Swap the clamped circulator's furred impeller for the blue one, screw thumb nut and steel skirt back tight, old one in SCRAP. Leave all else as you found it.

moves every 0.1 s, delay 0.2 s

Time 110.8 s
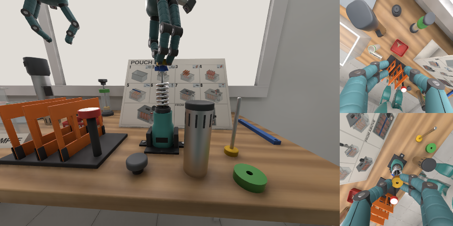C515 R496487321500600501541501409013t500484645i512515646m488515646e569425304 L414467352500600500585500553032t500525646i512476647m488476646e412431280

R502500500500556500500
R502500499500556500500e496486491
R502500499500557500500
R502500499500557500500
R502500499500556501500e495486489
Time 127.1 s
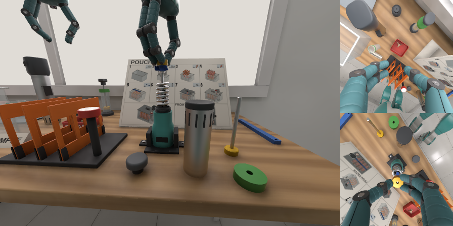C515 R497487321499600500436500423013t500485644i512515645m488514646e567418299 L414467352500600500585500553032t500525646i512476647m488476646e412431280

R501498499501509500500
R501498500501509500500
R501498500500509500500
R501498500500509500500
R500500500500498500500
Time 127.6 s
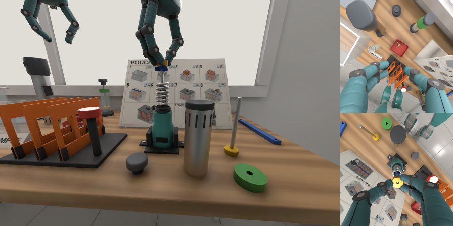C515 R497488321499600500424500435013t500485644i512515645m488515646e567416298 L414467352500600500585500553032t500525646i512476647m488476646e412431280

hold
R500500500500497500500
hold
hold
Rt500514494i500490497m500489496
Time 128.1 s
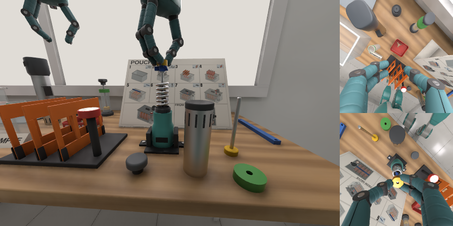C515 R497488321499600500424500435012t500485644i512515645m488515646e567416298 L414467352500600500585500553032t500525646i512476647m488476646e412431280

R500499500500501500500t500502499i500498499m500498499
Rt500499500i500501500m500501500
R500498500t500498500i500502500m500502500
R500492500t500497500i500503500m500503500
R501485499500498499500t500494500i500506500m500507500
R504479495500484499500t500484501i500516500m500516500
R508476488500469500500t500482501i500517500m500517500
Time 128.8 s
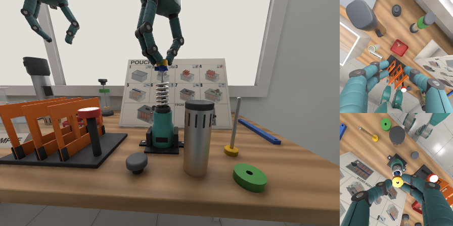C515 R497486321499600500423500436018t500483644i512518646m488518646e567416298 L414467352500600500585500553032t500525646i512476647m488476646e412431280

R516480477500458500500
R523488467500453500500t500492500i500507500m500507500e532509499
R525495465499452500500
R524500468499452499500
R519508474500451499500
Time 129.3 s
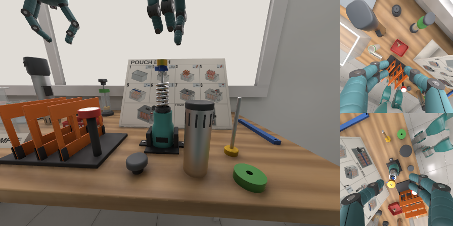C515 R503476312499600501471501404054t500464645i512535646m488535646e576416296 L414467352500600500585500553032t500525646i512476647m488476646e412431280

R514518480500451500500e516513503
R509529487499451499500e510517508
R505537493499452499500e504521512
R502541498499455500500e501524514
R500538499500460500500e500522513
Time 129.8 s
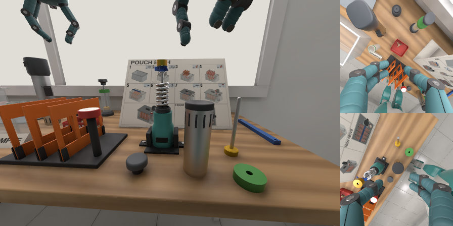C515 R513483299500600501558501418056t500463645i512536646m488536646e587424297 L414467352500600500585500553032t500525646i512476647m488476646e412431280

R500529499500470500500e499515509
R500518500500481500500e499509505
R500507501500491500500e500506503
R500502500e500502501
hold
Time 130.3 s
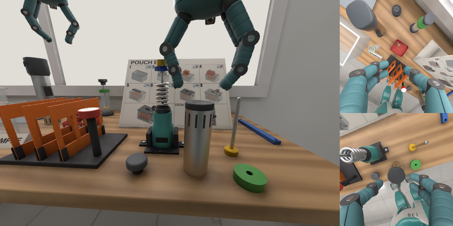C515 R513500298500600500595500469056t500463645i512536646m488536646e587433303 L414467352500600500585500553032t500525646i512476647m488476646e412431280

hold
hold
R500507499
R500513499
R500519499
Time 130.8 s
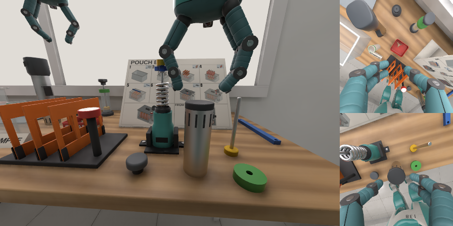C515 R513500298500600500596500471056t500463645i512536646m488536646e587434303 L414467352500600500585500553032t500525646i512476647m488476646e412431280

R500521500
R500519500
R500515500
R500509500
hold
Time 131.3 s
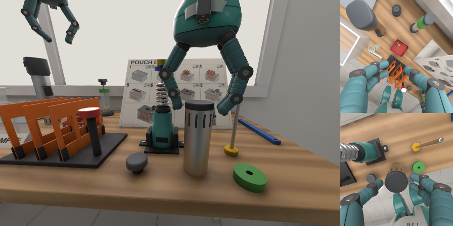C515 R513510298500600500596500471056t500463645i512536646m488536646e586438306 L414467352500600500585500553032t500525646i512476647m488476646e412431280

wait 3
Rt500505500i500495500m500495500
hold
hold
Rt500505500i500495500m500495500
Rt500505500i500495500m500495500
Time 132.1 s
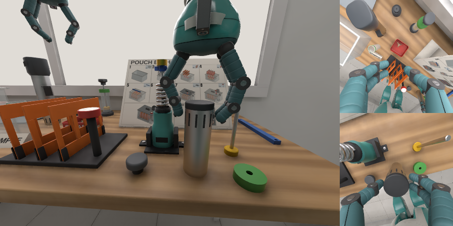C515 R513512298500600500596500471051t500466645i512534646m488533647e586439306 L414467352500600500585500553032t500525646i512476647m488476646e412431280

Rm500495500
Rt500499500i500495500m500495500
Rt500499500i500501500m500495500
Rt500506499i500497499m500497499
Rt500518496i500490498m500491498
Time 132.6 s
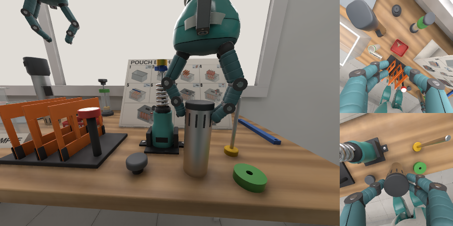C515 R513512298500600500596500471042t500469645i512528647m488527647e586439306 L414467352500600500585500553032t500525646i512476647m488476646e412431280

Rt500527491i500482495m500484495
Rt500526490i500480494m500481494
R500496500500497500500t500526490i500479494m500479493
R500489500500492500500i500478494
R500475500500481500500
